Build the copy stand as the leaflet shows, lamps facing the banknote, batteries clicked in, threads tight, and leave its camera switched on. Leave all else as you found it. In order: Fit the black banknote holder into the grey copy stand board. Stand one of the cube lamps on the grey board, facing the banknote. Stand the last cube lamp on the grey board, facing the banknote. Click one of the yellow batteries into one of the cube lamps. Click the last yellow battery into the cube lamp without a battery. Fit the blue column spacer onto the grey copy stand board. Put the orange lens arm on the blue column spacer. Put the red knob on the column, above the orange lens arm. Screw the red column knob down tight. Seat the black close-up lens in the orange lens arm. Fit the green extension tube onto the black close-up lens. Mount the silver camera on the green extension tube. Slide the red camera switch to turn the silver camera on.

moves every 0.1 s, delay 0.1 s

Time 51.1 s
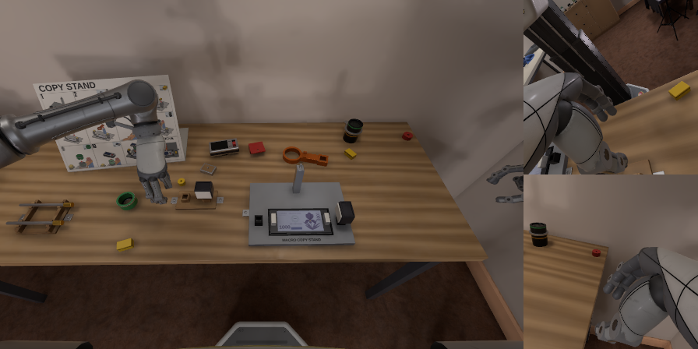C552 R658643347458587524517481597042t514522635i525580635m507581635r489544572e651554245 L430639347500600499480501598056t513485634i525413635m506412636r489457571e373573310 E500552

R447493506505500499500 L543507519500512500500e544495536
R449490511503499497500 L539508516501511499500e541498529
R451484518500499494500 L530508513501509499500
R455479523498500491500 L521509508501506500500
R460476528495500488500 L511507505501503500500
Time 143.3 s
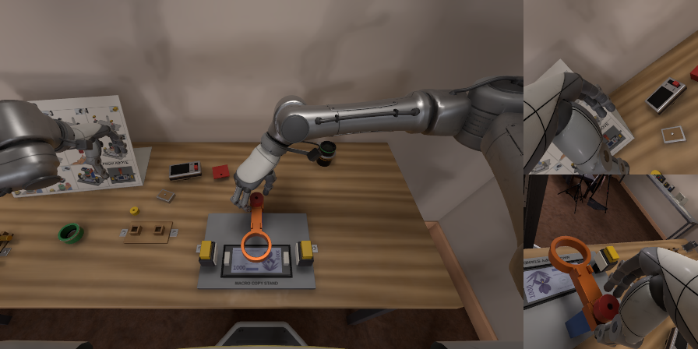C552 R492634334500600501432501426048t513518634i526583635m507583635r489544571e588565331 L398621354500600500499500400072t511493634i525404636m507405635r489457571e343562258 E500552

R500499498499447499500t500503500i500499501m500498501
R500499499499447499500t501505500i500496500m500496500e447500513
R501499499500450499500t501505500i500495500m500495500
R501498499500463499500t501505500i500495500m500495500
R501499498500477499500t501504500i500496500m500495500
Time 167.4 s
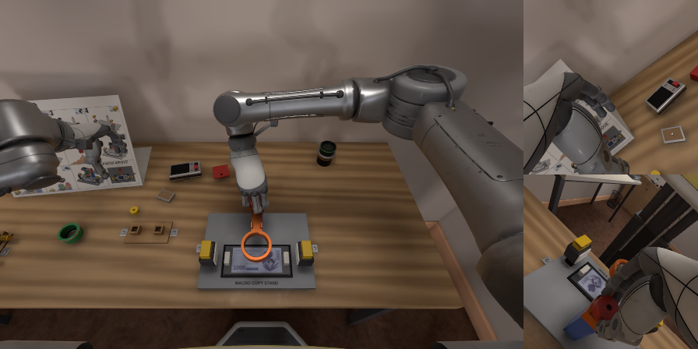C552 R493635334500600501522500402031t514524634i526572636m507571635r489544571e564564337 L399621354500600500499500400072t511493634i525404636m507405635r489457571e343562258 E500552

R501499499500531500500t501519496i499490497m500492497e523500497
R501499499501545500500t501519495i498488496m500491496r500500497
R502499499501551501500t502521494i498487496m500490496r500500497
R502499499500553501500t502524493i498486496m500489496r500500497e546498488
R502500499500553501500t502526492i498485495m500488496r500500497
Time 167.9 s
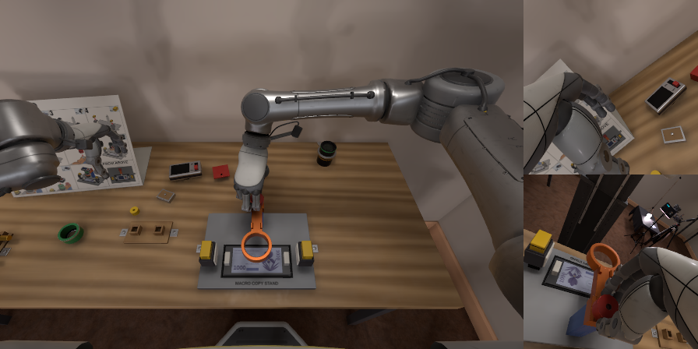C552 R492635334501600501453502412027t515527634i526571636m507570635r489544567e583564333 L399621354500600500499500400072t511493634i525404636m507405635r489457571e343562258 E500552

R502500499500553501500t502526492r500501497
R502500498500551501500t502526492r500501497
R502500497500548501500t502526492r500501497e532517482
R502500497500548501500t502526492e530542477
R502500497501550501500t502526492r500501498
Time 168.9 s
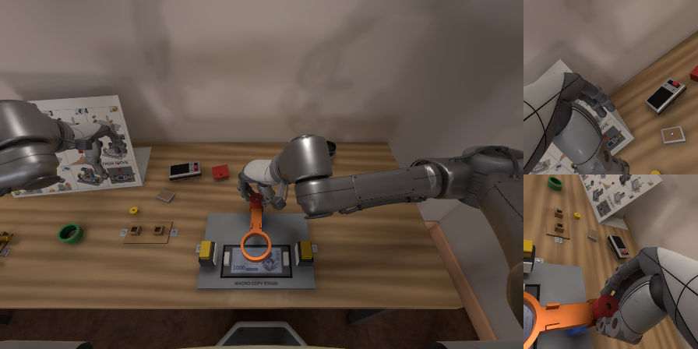C552 R492635335500600499431501572027t515527634i527570636m507570635r489546560e596597316 L398621354500600500499500400072t511493634i525404636m507405635r489457571e343562258 E500552

R499499496501529500500t500499500i501500500m501500500
R499499497501515500500i501500500m501500500
Ri500501500m500500499
R500500497500500499500t500500499m500500499
Rt500499500i499502500m500501500
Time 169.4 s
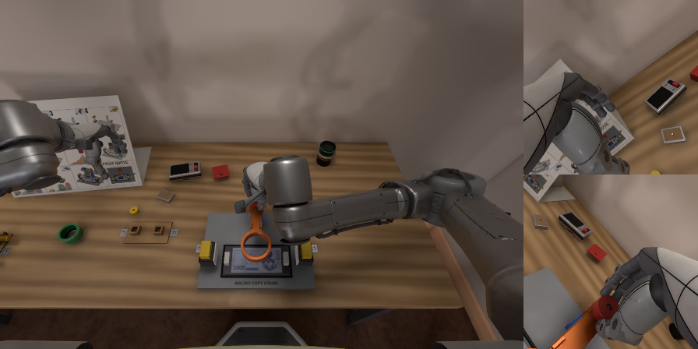C552 R492635335499600500462500593031t514525634i527572636m507572636r489546560e589604315 L398621354500600500499500400072t511493634i525404636m507405635r489457571e343562258 E500552

R500499498500495500500t499495500i499507499m500506500r500499502
R500499498500488500500t499493500i499510499m500510499r500499505
R501499499500474500500m499511499r500497507
R502500499500458500500t500498500m500505500r500498507e534464504
R503499499500450500500r500499505
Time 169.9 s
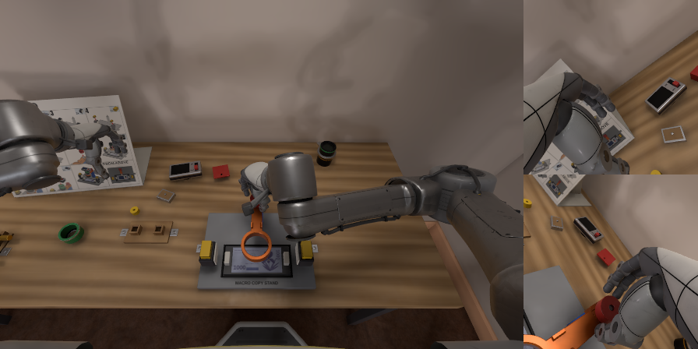C552 R492635334501600499437501578048t513518634i526582635m507584635r489544566e598596316 L398621354500600500499500400072t511493634i525404636m507405635r489457571e343562259 E500552

R502498499499448501500r500500503
R501498500499448501500m500499500r500500502
R501498500499450501500
R501498500499451501500
R502498501499452501500e474458521
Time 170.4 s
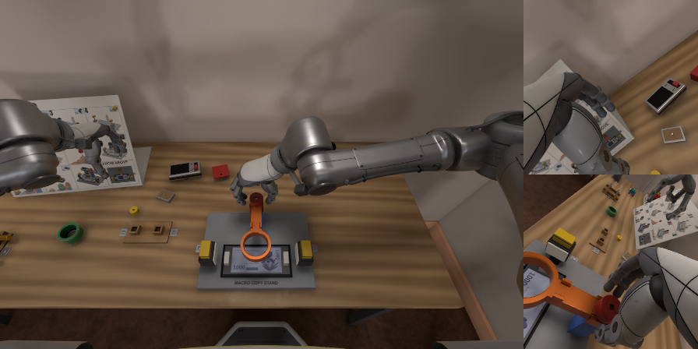C552 R492635334502600500400502494048t513519634i526583635m507583635r489543571e600565325 L398621354500600500499500400072t511493634i525404636m507405635r489457571e343562258 E500552

R501497500499452501500
R501497498499450500500
R500497498499448500500
R500498498499446500500
R500499498499447499500t500503500i500497500m500497500
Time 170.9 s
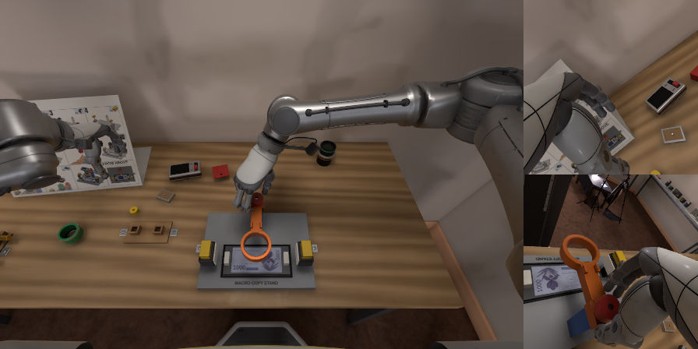C552 R492635334500600501445501417048t513519634i526583635m507583635r489543571e582563333 L398621354500600500499500400072t511493634i525404636m507405635r489457571e343562258 E500552

R500499499500447499500t501505500i500496500m500495500e450499511
R501498499500453499500i500496500
R501498499500468499500t501504500i500496500m500495500
R502499499500481499500t501504500i500496500m500495500
Ri500496500m500495500
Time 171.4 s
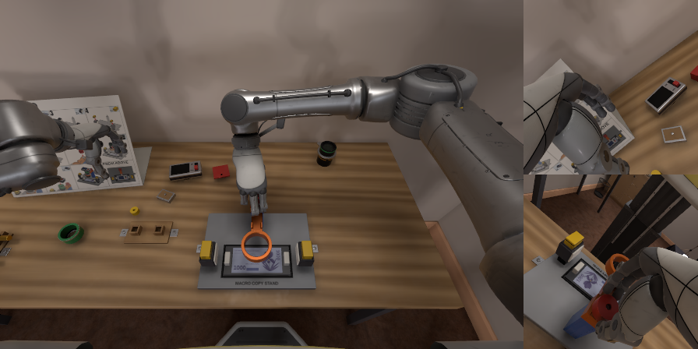C552 R493635334499600500519501402037t514524634i526577635m507576635r489543571e565564337 L399621354500600500499500400072t511493634i525404636m507405635r489457571e343562258 E500552

R501499499500498499500t500499500i500496500m500495500
Ri500496500m500495500
Ri500496500m499500500
R501500499501503500500i500496500m500501500
R501500499500510500500i500496500
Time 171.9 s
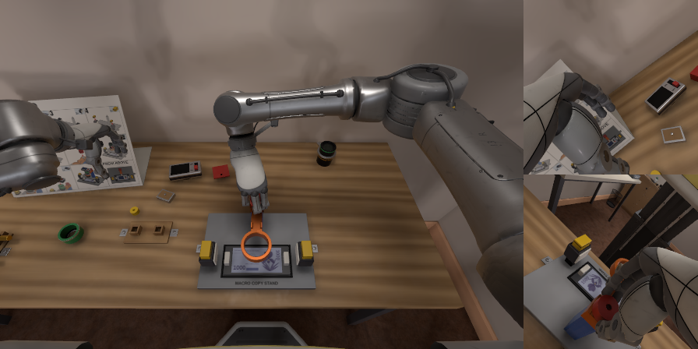C552 R492635334500600500523500403033t514523634i526572635m507573636r489543571e564563337 L399621354500600500499500400072t511493634i525404636m507405635r489457571e343562258 E500552

R501500499500522500500t501509498i499497499m500495498e516500498
R501500499500537500500t501515497i498495498m500491497r500500497
R501499499500548501500t501513498m500493498
R501499499500552501500t501514497i499494498m500493498r500500497e547499489
R501499499500553501500t501516496i499492498m499491497r500500497
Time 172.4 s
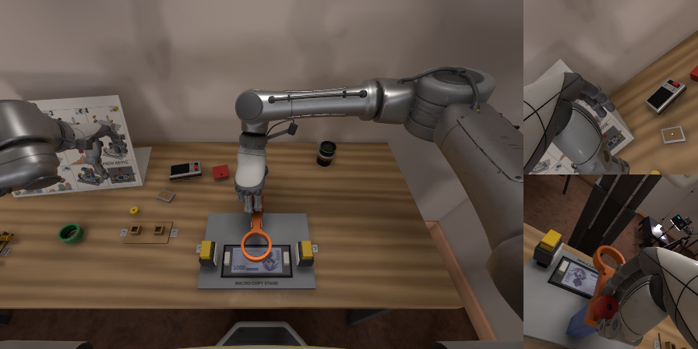C552 R492635334501600500463501407028t515527634i526571635m507571635r489543568e581563334 L399621354500600500499500400072t511493634i525404636m507405635r489457571e343562258 E500552

R501500499500553501500t501519495i499491497m499490496r500500497
R502500499501552501500t501521494i498490497m499489496r500500497
R502500499501549501500t501523493i498489497m500488496r500501497
R501500498500548501500t501523494r500501497e531525481
R501499497500548501500t501522494r500501497
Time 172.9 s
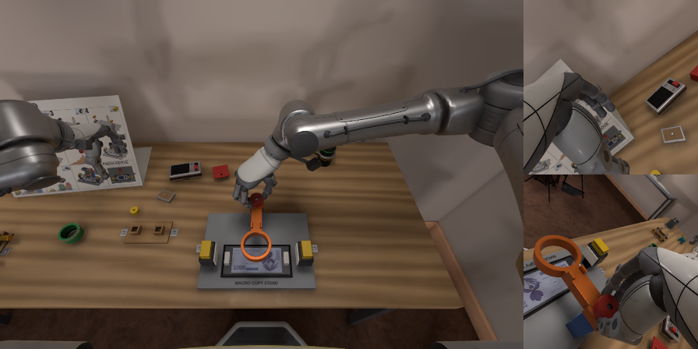C552 R492635335502600500403502476027t515528634i526571635m506571635r489544564e600565326 L398621354500600500499500400072t511493634i525404636m507405635r489457571e343562258 E500552

R501499497501550501500t501523493r500501498e516560476
R501500497501551501500t501523493m500488495
R501500497501552501500t501523493r500502499
R500500498501553500500t500522494m500487495
R500499498501550500500t500516496i498492498m500491497
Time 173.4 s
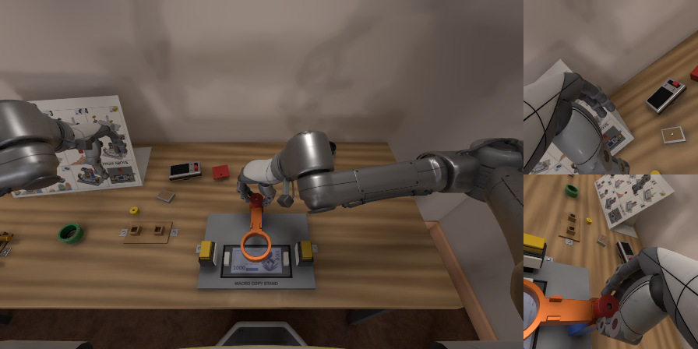C552 R492635335500600499423501564027t515528634i526571635m507571635r489546561e599594316 L398621354500600500499500400072t511493634i525404636m507405635r489457571e343562258 E500552

R500499497501537500500t500505499i500498499m500497499r500499500
R500499497501523499500t500500499i500501500m500501500r500499501
R500499497501511499500t500499500e487505503
R501499498500503499500i500501500
Rt500499500m500500499
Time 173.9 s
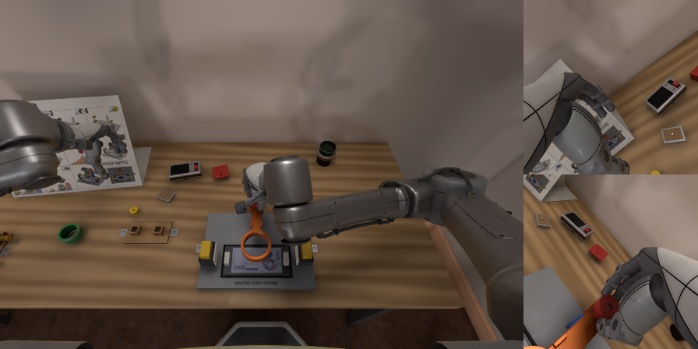C552 R492635334500600500462500593031t515526634i526572635m507574636r489546561e589603316 L398621354500600500499500400072t511493634i525404636m507405635r489457571e343562258 E500552

R501500499500498500500t500497500i500503500m500502500
R501500499501492500500t499494500i499508500m500508499r500499503
R501499499500483500500t499493500i499510500m500511499r500499506
R501499499500468500500t499496500i499506500m500507500r500499506
R501499498500454500500m500502500r500499506
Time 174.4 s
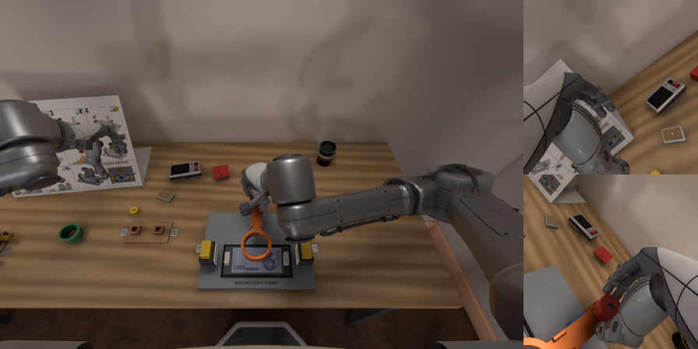C552 R492636334501600499445501584046t514520634i526582635m507583635r489544566e596598316 L398621354500600500499500400072t511493634i525404636m507405635r489457571e343562259 E500552

R502499499500449501500r500499504
R502499499499448501500m500499500
R502499499499448501500r500500501
R501498500499450501500r500500501
R501498501499452501500
